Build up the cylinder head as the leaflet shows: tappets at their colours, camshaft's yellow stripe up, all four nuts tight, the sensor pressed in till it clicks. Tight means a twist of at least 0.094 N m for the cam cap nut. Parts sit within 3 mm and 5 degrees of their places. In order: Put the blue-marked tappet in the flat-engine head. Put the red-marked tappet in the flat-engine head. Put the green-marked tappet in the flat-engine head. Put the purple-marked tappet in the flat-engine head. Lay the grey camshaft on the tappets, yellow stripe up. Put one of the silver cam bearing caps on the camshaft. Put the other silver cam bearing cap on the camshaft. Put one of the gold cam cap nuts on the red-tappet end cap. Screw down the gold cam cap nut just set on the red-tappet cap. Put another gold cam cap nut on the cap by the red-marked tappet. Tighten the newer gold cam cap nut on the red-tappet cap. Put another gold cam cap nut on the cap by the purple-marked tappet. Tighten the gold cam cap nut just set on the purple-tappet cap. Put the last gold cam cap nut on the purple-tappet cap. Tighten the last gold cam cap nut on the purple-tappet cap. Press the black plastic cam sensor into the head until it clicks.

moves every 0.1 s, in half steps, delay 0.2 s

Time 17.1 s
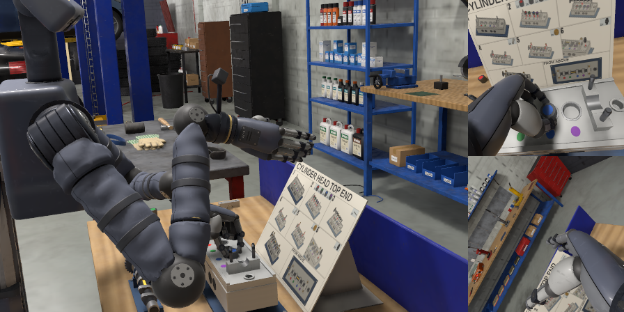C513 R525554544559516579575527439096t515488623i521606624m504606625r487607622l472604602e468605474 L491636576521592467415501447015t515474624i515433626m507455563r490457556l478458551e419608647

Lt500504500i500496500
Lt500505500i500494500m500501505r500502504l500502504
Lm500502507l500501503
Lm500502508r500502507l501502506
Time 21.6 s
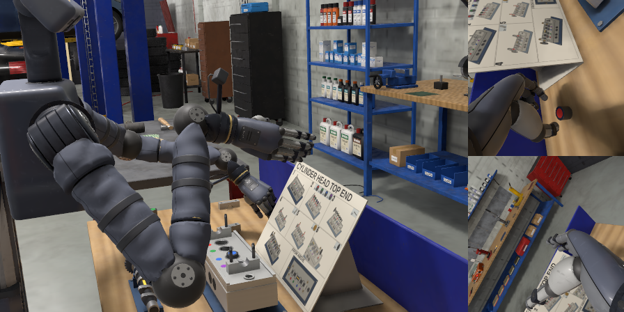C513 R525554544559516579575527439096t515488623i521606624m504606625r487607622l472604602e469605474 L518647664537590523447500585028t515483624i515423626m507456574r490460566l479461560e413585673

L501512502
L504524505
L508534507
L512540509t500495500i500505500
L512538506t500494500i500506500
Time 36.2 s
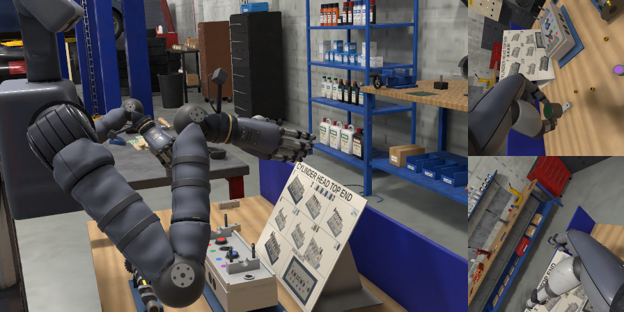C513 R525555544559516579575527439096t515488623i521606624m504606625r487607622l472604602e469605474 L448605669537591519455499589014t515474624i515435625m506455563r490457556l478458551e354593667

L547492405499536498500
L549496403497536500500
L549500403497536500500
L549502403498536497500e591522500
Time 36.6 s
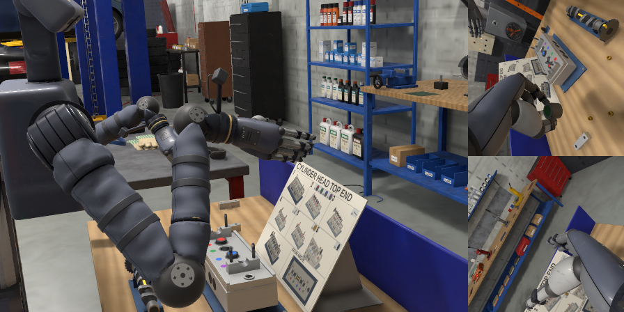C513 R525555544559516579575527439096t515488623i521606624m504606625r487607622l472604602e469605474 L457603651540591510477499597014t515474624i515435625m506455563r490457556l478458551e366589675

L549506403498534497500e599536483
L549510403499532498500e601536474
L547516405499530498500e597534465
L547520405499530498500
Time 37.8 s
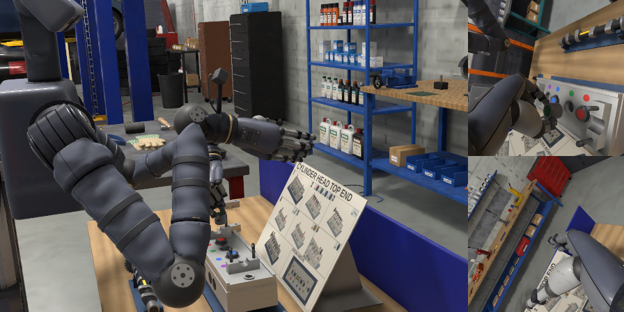C513 R525555544559516579575527439096t515488623i521606624m504606625r487607622l472604602e468605474 L486624592537591483543500590014t515474624i515435625m506455563r490457556l478458551e416605653

L500528497499506498500
hold
hold
hold
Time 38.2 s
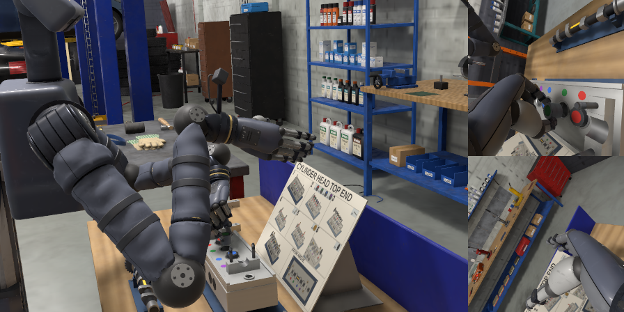C513 R525555544559516579575527439096t515488623i521606624m504606625r487607622l472604602e468605474 L487631590537591480547500588014t515474624i515435625m506455563r490457556l478458551e416607651

L500500497
L499504496
L500512497
L500520500
L500522500
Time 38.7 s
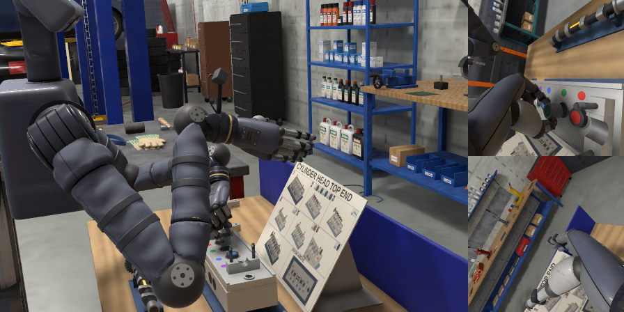C513 R525555544559516579575527439096t515488623i521606624m504606625r487607622l472604602e468605474 L487632590537591480547500588014t515474624i515435625m506455563r490457556l478458551e416607651

L500520500t501487497i502512496
L500512500t500496499i500504499
Lt500501500i500499500
Lt500502500i500498500
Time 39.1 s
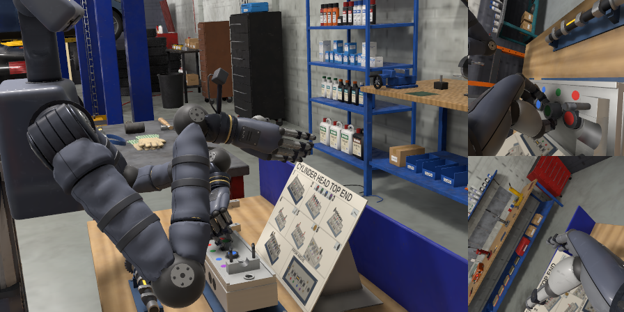C513 R525555544559516579575527439096t515488623i521606624m504606625r487607622l472604602e468605474 L487636590537591480547500588014t515474624i515435625m506455563r490457556l478458551e415608650

Lt500503500i500497500
Lt500504500i500496500
Lt500505500i500493500m500501505r500502504l500502504
Lt500503500m500502507l500501503
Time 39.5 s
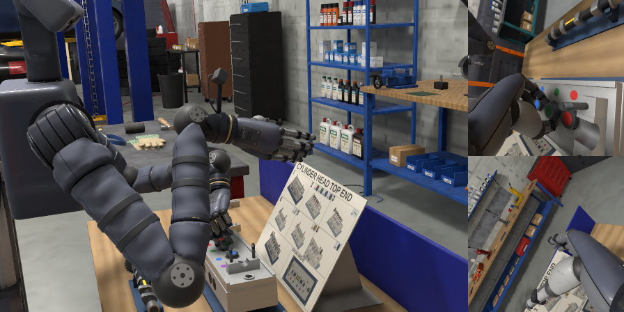C513 R525555544559516579575527439096t515488623i521606624m504606625r487607622l472604602e468605474 L487636590537591480547500588018t515477624i515432625m506455563r490457556l478458551e414608650

Lm500501508r500502507l501502506
Lm500500506r500500504l500501502
Lm500500505r500500504l501502503
Lr500500502l501501503
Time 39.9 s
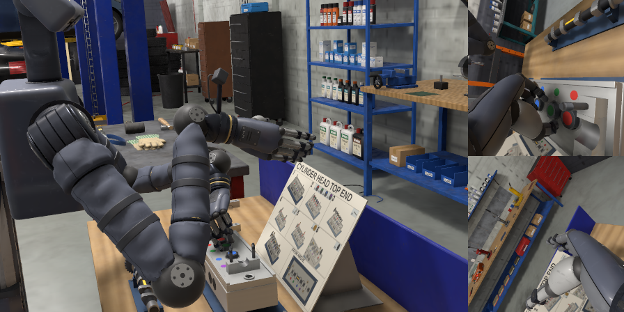C513 R525555544559516579575527439096t515488623i521606624m504606625r487607622l472604602e468605474 L487636590537591480547500588024t515480624i515425625m506456571r490459562l478460556e415608650

Lr500500502
Lr500500502
Ll500500501
L500498500r500501501
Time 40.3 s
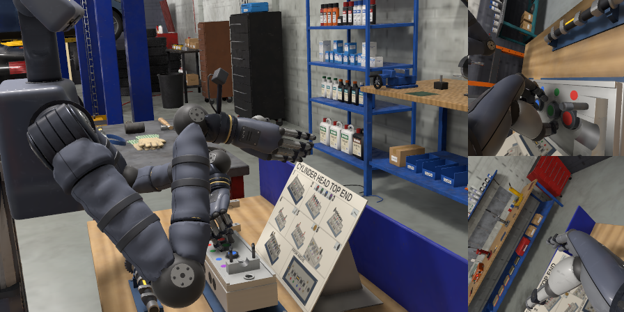C513 R525555544559516579575527439096t515488623i521606624m504606625r487607622l472604602e468605474 L487636590537591480547500588024t515481624i515425625m506457574r490459565l479461559e415608650

L498480501
L497458502500498500500
L491434507501494502500
L482418516501492502500t500503500i500497500
L468412533500490500500e489482529
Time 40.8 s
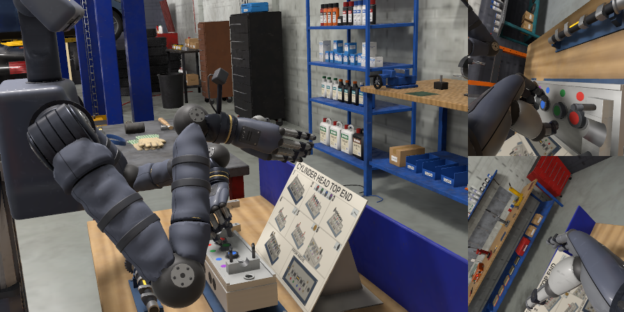C513 R525555544559516579575527439096t515488623i521606624m504606625r487607622l472604602e468605474 L486628590537591481545500589024t515481624i515425625m506457574r490460566l479461559e416606652

L453418547500490500500i500498500
L440434560500488503500
L432448569500486503500
L426464574500486503500
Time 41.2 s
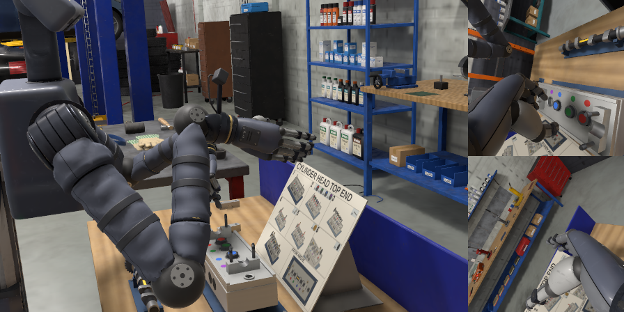C513 R525555544559516579575527439096t515488623i521606624m504606625r487607622l472604602e468605474 L477610600538591485538500592028t515483624i515423625m506457574r490460566l479461559e410602660

L424476575500486503500
L424490578500484503500
L422500579501484504500e377464538
L424512578502484503500e370460526
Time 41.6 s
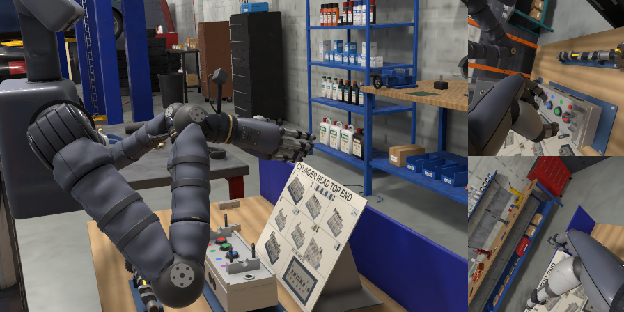C513 R525555544559516579575527439096t515488623i521606624m504606625r487607622l472604602e468605474 L460605616538592489527500596028t515483624i515423625m506457574r490460566l479461559e389595672

L427524575501484502500e371470505
L429536571500484503500e377486482
L434544568500486503500e389500462
L438558564502486503500e405510450
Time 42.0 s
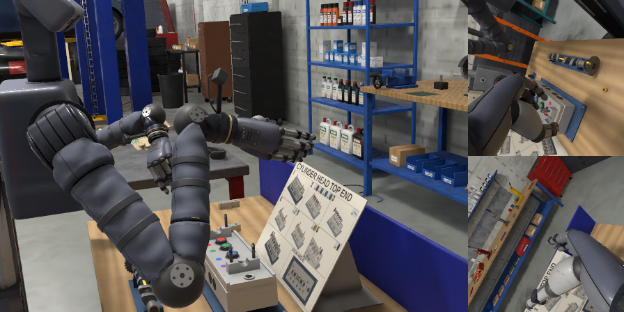C513 R525554544559516580575527440096t515488623i521606624m504606625r487607622l472604602e468605474 L442610634538592494514501599028t515483624i515423625m506457574r490460566l479461559e361590673

L441572561502486503500
L448584554502486503500
L458594543501486502500
L469598532500488503500
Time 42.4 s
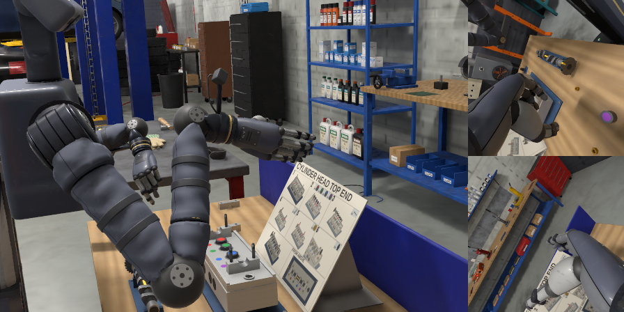C513 R525554544559516579575527439096t515488623i521606624m504606625r487607622l472604602e468605474 L432623645538593498506500600028t515483624i515423625m506457574r490460566l479461559e343592661

L478594520500490503500
L489578511501492502500
L495558504
L499532498501498502500
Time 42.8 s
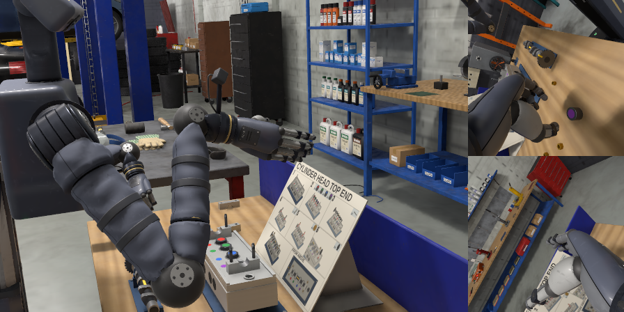C513 R525555544559516579575527439096t515488623i521606624m504606625r487607622l472604602e468605474 L427642650537593500498501600028t515483624i515423625m506457574r490460566l479461559e338596653

hold
L500500500
hold
L500502500
L503512500
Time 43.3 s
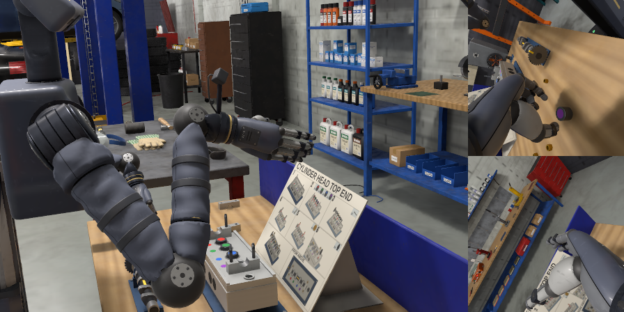C513 R525554544559516579575527439096t515488623i521606624m504606625r487607622l472604602e468605474 L427647650536593501497500600028t515483624i515423625m506457574r490460566l479461559e338597652

L507522502
L510532503
L511540501t500496500i500504500
L510538500t500495500i500505500
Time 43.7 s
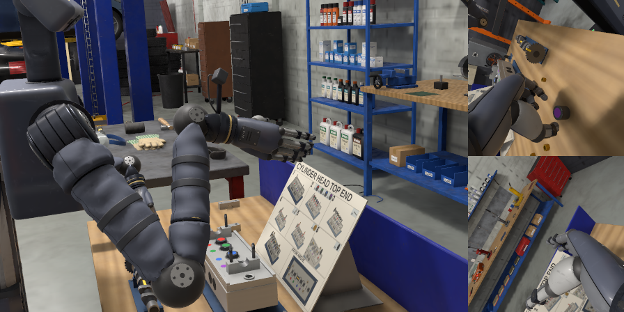C513 R525555544559516579575527439096t515488623i521606624m504606625r487607622l472604602e468605474 L428652651536593501497500600028t515483624i515423625m506457574r490460566l479461559e340599652

L508530501t500495500i500506500
L504518502t500496500i500506500
Lt500496500i500506500
L500500500i500506500
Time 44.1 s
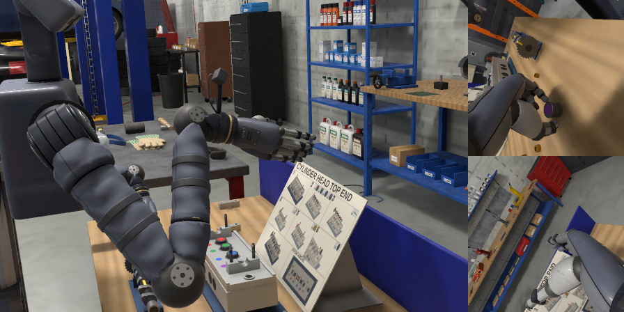C513 R525555544559516579575527439096t515488623i521606624m504606625r487607622l472604602e468605474 L430658651536593501497500600020t515478624i515429626m506457574r490460566l479461559e342601651

Lt500496500i500506500
Lt500496500i500506500
Lt500497500i500504499
Lt501491498i502510497m500500498r500500498l500499499
L500498500t501485496i503516495m500500497r500500497l501500497
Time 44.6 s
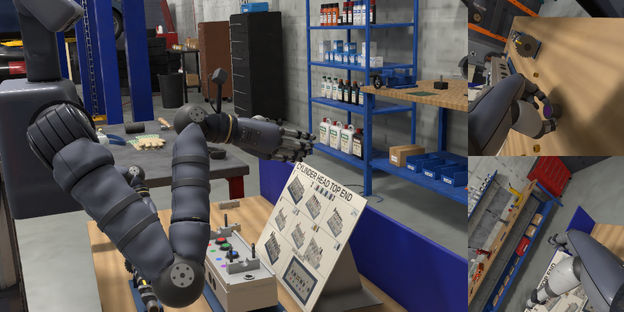C513 R525554544559516579575527439096t515488623i521606624m504606625r487607622l472604602e468605474 L430658651536593501497500600015t515476625i515434626m506457574r490460566l479461559e342601651

L500484500t502483495i503517494m500500497
L500462497500502500500t501482495i502518494m500500497r500500497l501499497
L505440493500506500500m500500497r500500497l501500497
L512422486500510500500m500500497
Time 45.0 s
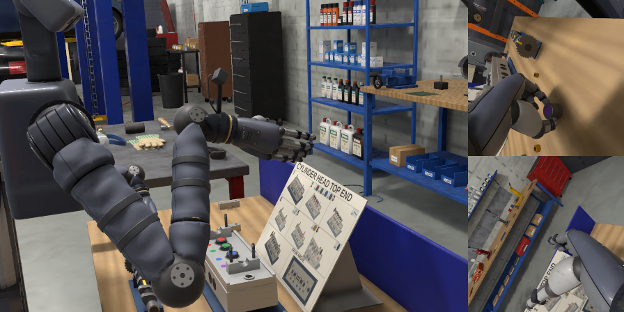C513 R525555544559516579575527439096t515488623i521606624m504606625r487607622l472604602e468605474 L430654651536593501498500600013t515475624i515436625m507457571r490460563l479461556e342600652

L522412473500514500500i503517495m500500497r500500497l500500498
L532412457500516500500
L541420445500516500500t502482495m500500497r500499497l500499498
L547430437500518500500e568506535
